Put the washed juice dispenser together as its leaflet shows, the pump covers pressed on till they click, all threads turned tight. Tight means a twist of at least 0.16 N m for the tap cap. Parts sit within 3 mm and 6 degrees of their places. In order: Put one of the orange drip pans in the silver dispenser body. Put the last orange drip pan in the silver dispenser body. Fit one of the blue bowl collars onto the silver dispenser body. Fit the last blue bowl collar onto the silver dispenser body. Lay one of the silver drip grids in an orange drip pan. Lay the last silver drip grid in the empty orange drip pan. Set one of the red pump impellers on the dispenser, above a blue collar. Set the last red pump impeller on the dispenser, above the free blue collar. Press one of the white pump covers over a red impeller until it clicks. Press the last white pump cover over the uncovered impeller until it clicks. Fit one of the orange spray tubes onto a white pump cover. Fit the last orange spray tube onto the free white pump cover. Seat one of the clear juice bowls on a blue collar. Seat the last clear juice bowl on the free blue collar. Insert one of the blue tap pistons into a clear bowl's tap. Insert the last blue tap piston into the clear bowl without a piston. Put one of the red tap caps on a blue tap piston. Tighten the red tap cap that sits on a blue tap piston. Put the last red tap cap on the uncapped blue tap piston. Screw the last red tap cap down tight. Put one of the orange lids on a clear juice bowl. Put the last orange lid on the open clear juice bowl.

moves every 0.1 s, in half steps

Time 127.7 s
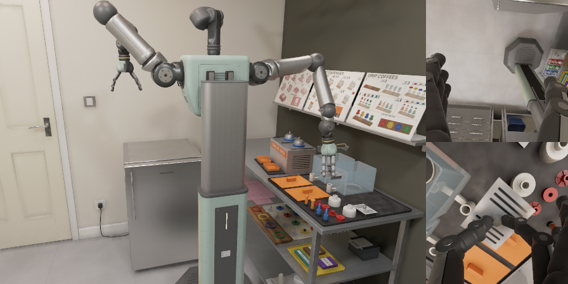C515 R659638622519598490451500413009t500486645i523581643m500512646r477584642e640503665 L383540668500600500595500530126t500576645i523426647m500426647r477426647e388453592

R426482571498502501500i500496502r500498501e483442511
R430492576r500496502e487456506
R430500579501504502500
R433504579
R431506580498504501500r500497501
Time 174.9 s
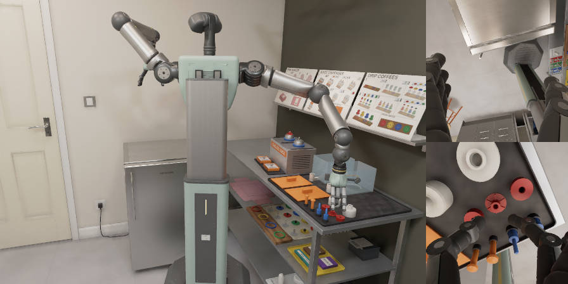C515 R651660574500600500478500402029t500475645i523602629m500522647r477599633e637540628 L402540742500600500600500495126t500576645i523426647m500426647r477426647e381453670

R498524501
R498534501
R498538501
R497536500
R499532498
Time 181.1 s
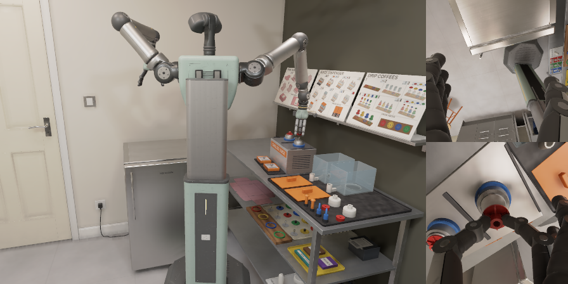C515 R647612726499600498465497406012t500483644i523577645m500513646r477579645e623475692 L402540743500600500600500495126t500576645i523426647m500426647r477426647e380453669

hold
R499498498
hold
hold
hold
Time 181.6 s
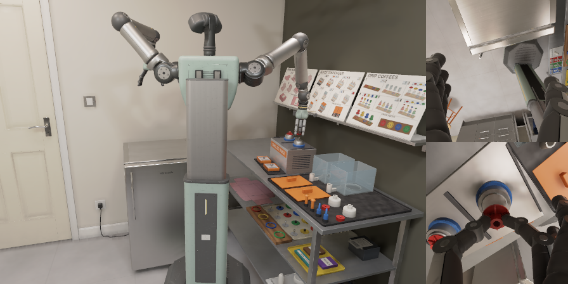C515 R647612726499600498465498406012t500483644i523577645m500513646r477579645e624475691 L402540743500600500600500495126t500576645i523426647m500426647r477426647e381453669

R500504500500500503500
R503512500
R503514500500500503500
R500512500500500503500
R499508498
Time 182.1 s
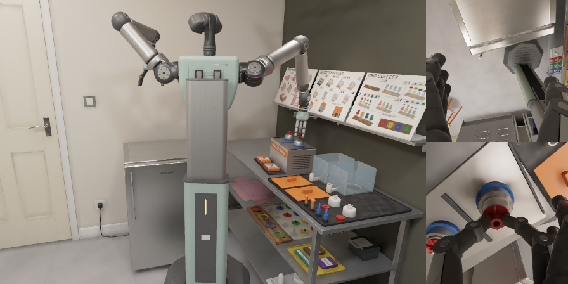C515 R648615727496600497465496406012t500483644i523577645m500513646r477579645e625478692 L402540742500600500600500495126t500576645i523426647m500426647r477426647e381453669

hold
hold
hold
R499500498
R499504498
R498508497
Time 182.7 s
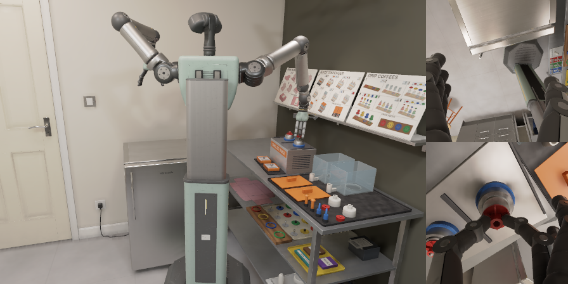C515 R648617727496600497465496406012t500483644i523577645m500513646r477579645e625479693 L402540743500600500600500495126t500576645i523426647m500426647r477426647e381453669

R498510497
R499510498
R499508498
R499508498
R499510498
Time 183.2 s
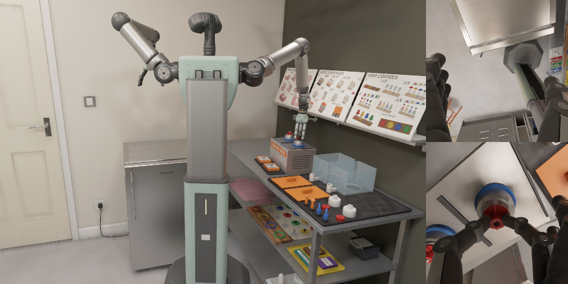C515 R648620727496600497465496406012t500483644i523577645m500513646r477579645e626481694 L402540743500600500600500495126t500576645i523426647m500426647r477426647e381453669

R499510498
R499510498
R499508496
R498504497
R499500498
hold
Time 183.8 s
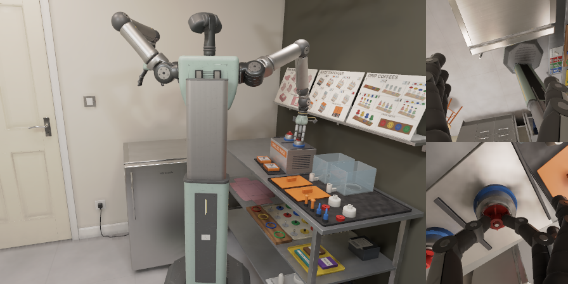C515 R648622727496600497465496406012t500483644i523577645m500513646r477579645e627484694 L402540742500600500600500495126t500576645i523426647m500426647r477426647e381453669

hold
R499500498498500501500t500507497m500488495r500499500
Rt500502499m500496498
Rt500499500m500501500r500501500
Rr500501500
Rt500499500
Rt500498500m500501500
Rt500496500m500503500
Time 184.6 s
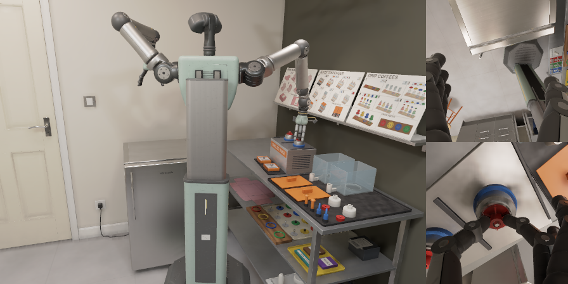C515 R647622727496600497465496406015t500482644i523577645m500515647r477579645e627484695 L402540743500600500600500495126t500576645i523426647m500426647r477426647e381453669

Rt500492501i500508496m500509500r500507496
Rt500490501i500514492m500508500r500513492
Rt500490501i500514492m500505500r500514492
Rt500495501i500516490r500515490
Rt500501500i500513491r500512491
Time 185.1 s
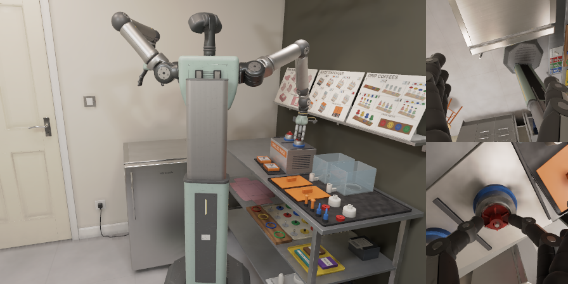C515 R647622727496600497465495406033t500472645i523594635m500523647r477595635e627484695 L402540743500600500600500495126t500576645i523426647m500426647r477426647e381453669

Ri500510493r500508493
Ri500506495r500505495
hold
hold
R500484497502502499500t500499500i500502498m500502500
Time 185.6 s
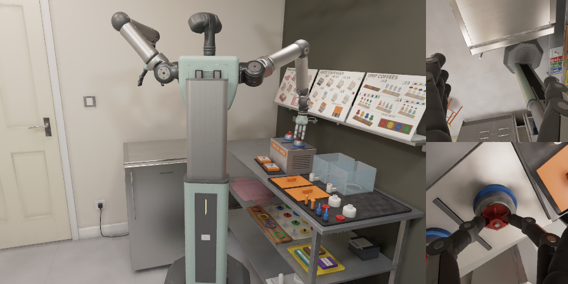C515 R647622727496600497465495406030t500475645i523600631m500523647r477602629e627484695 L402540743500600500600500495126t500576645i523426647m500426647r477426647e381453669

R499468493500504497500
R497458477499510498500
R498460456500516500500t500499500r500500501
R503482426500524500500
R508508404499530498500r500501500e517490451
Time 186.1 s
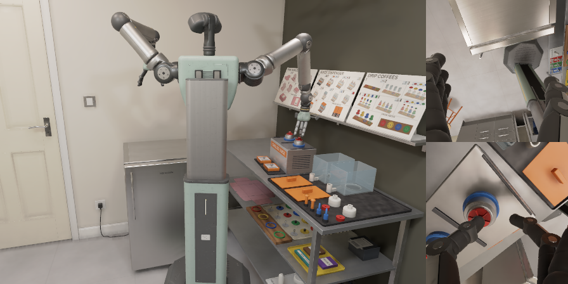C515 R648615715497600497451496413033t500474645i523601631m500525647r477603629e627476685 L401540743500600500600500495126t500576645i523426647m500426647r477426647e381453669

R512526396500534497500e521504455
R512534396500534497500e522512454
R512536399499534498500e522518457
R510534400499534498500e520518461
R510532400500532497500e518520465
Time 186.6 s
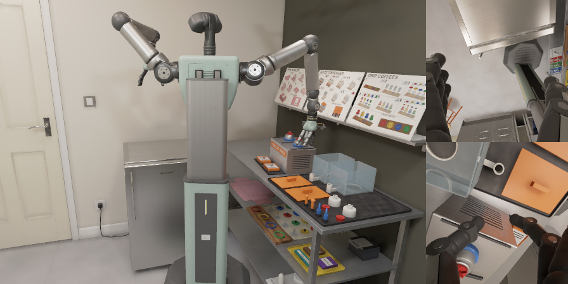C515 R652624687498600498426497433033t500474645i523601631m500525647r477602630e633479673 L402540743500600500600500495126t500576645i523426647m500426647r477426647e381453669

R510534397500532497500e517522466
R510534397502534499500e516524469
R510534400502534499500
R510536397500534497500
R512538399500532497500
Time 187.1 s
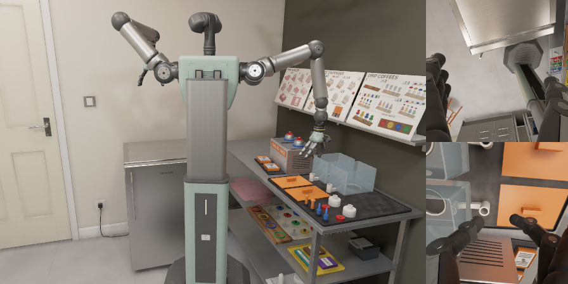C515 R655634660499600499409499459033t500474645i523601631m500525647r477602630e638487664 L402540742500600500600500495126t500576645i523426647m500426647r477426647e381453669

R512538399502528499500
R510536400502520499500
R509538399
R510538400
R510538400
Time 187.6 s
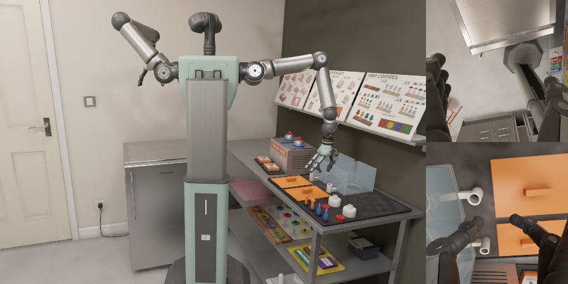C515 R658644635499600500405500470033t500474645i523601631m500525647r477602630e642501657 L402540742500600500600500495126t500576645i523426647m500426647r477426647e381453669

R510538400
R510542400499502498500
R510542400
R508538410
R507532418
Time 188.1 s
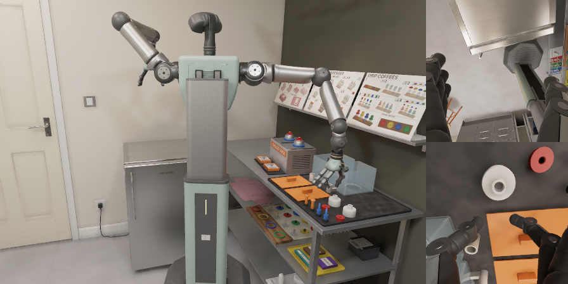C515 R661656607499600499404499471033t500474645i523601631m500525647r477602630e644521648 L402540742500600500600500495126t500576645i523426647m500426647r477426647e381453670

R504524438
R502516460
R499508480
hold
hold
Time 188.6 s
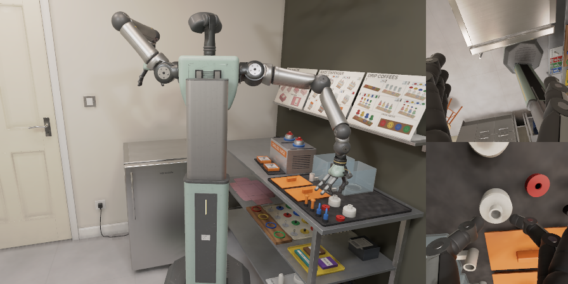C515 R662660600500600499404500471033t500474645i523601631m500525647r477602630e642529643 L402540742500600500600500495126t500576645i523426647m500426647r477426647e381453670

hold
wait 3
R500498500
hold
hold
hold
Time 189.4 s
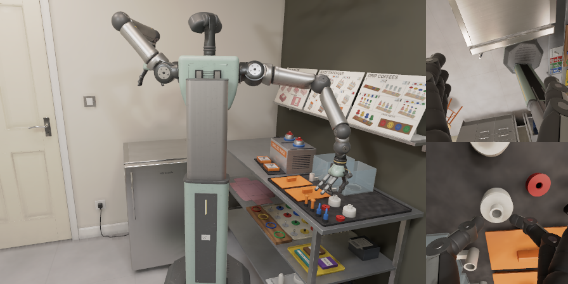C515 R662660600500600499404500471033t500474645i523601631m500525647r477602630e642529644 L402540742500600500600500495126t500576645i523426647m500426647r477426647e381453670

R499512498
R498526497503500500500
R496530498
R498526497
R499514498
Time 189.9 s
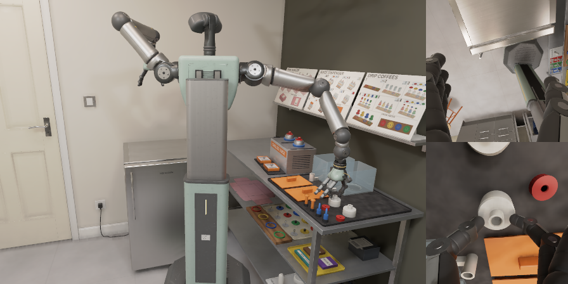C515 R662665600500600501404500471033t500474645i523601631m500525647r477602630e641534641 L402540742500600500600500495126t500576645i523426647m500426647r477426647e381453670

hold
hold
hold
Rt500503500i500502498m500496500
Rt500505500m500495500
Rm500495500
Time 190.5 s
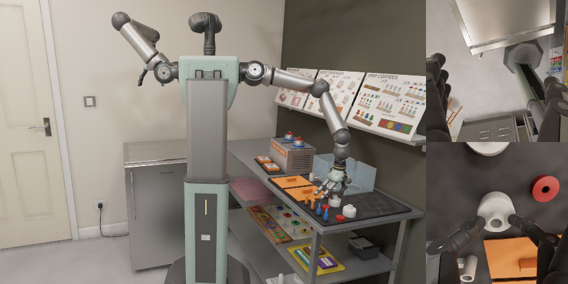C515 R662666600500600501404500471029t500475645i523601631m500522647r477602630e641535641 L402540742500600500600500495126t500576645i523426647m500426647r477426647e381453670

Rt500505500i500502498m500495500
Rt500505500m500495500
Rt500505500m500495500
Rt500505500m500495500
Rt500502499m500495498
Rt500508497i500500499m500486494r500498502
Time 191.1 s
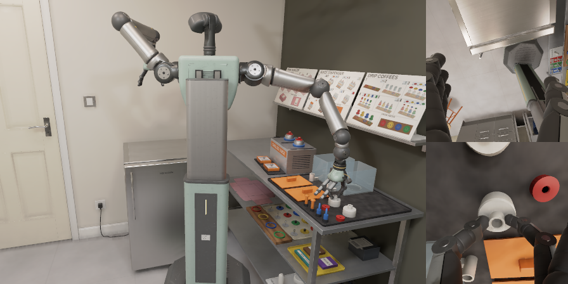C515 R662666600500600501404500471019t500481645i523600631m500517647r477602630e641535641 L402540742500600500600500495126t500576645i523426647m500426647r477426647e381453670

Rt500513494i500497503m500478490r500495504
Rt500516493i500494505m500477489r500492507
Ri500494505m500477490r500493506
Rt500513495i500494505m500481492r500494505
Rt500508498i500494504m500488496r500493505
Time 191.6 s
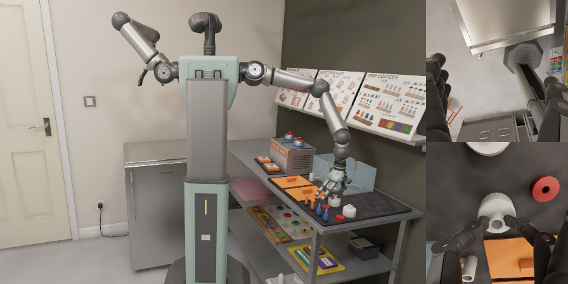C515 R662666600500600501404500471015t500482644i523593637m500515646r477594636e641535641 L402540742500600500600500495126t500576645i523426647m500426647r477426647e381453670

Rt500506498m500490496
R499490498
R499476498m500490496r500497502
R500454500
R498432501
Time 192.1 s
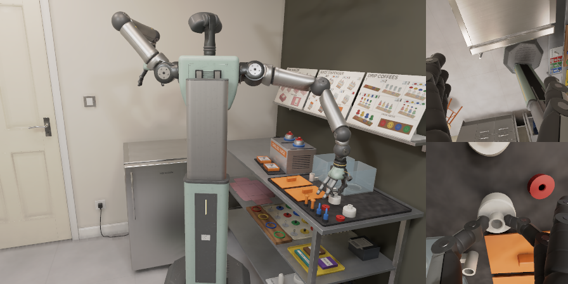C515 R662661600500600501404500471017t500481645i523585643m500516646r477588641e642531643 L402540742500600500600500495126t500576645i523426647m500426647r477426647e381453670

R497412500
R497402500t500508498m500488496
R499398498
R499398498t500509497m500486495
R499396498t500511496m500483494
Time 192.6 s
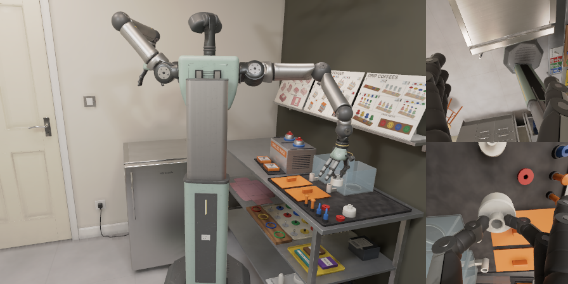C515 R662635600500600500404500471016t500482645i523585643m500516646r477587641e644512652 L402540742499600500600500495126t500576645i523426647m500426647r477426647e381453670

R499398498t500512495m500481492
R499398498t500514494m500479491
R499396498t500515493m500477489
R499402498t500515494
R499410498
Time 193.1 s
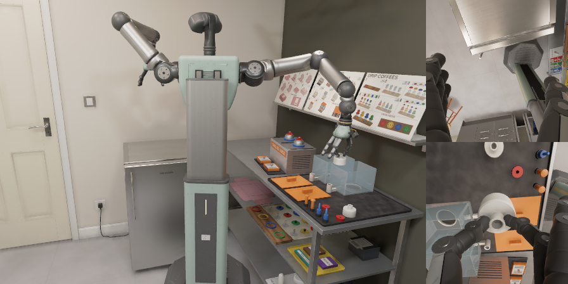C515 R662607600500600500404500471015t500482644i523585643m500515646r477587641e642498661 L402540743499600500600500495126t500576645i523426647m500426647r477426647e381453670

R498428497
R498452497
R500472497t500512495m500480491
Rt500507497i500503498m500487495
Rt500505498m500490496
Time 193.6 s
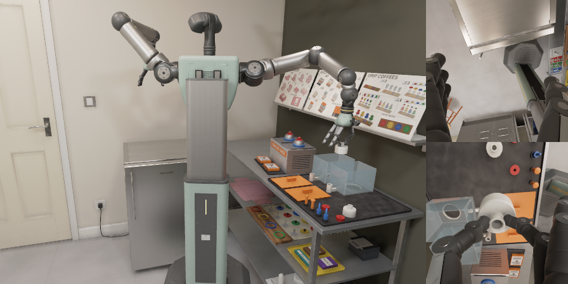C515 R662596600500600500404500471015t500482644i523585643m500516646r477587641e640494663 L402540743500600500600500495126t500576645i523426647m500426647r477426647e381453670

R498500497t500506498i500504498
hold
B501500503
B503500511
B506500524
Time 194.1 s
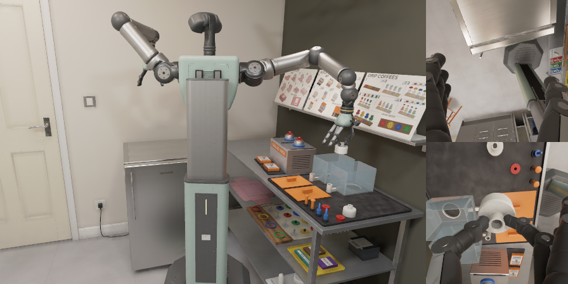C515 R663596601500600501405500470016t500481644i523588641m500516646r477587641e640494666 L401540742500600500600500496126t500576645i523426647m500426647r477426647e380453668

B509500536
B513501548
Ri500499501 B515501557
B517501564
R496496501499500498500 B518501571
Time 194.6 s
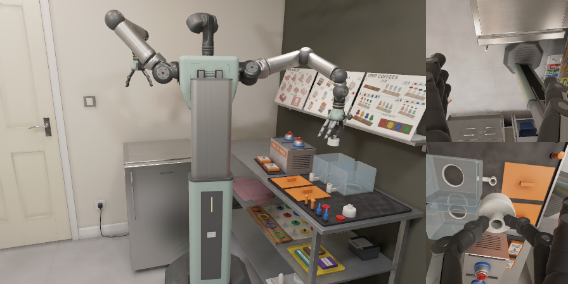C515 R667596636499600501411500454016t500481644i523589640m500516646r477587641e632494699 L385540731500600500599501513126t500576645i523426647m500426647r477426647e377453653

Ri500500499 B520502575
B520502577
B519502575
B519502573
B518501567
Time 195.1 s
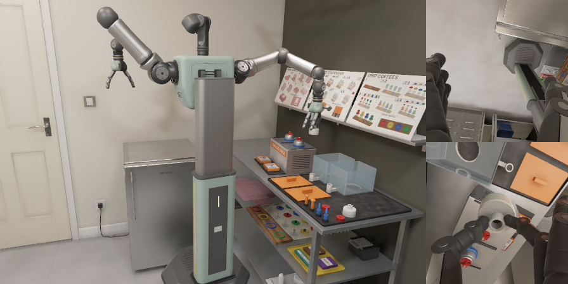C515 R659596695500600500428500431016t500481644i523584643m500516646r477587641e608494746 L363540706500600500591500541126t500576645i523426647m500426647r477426647e376453629

B515501560
B513501552
B511501542
B508500530
B504500517
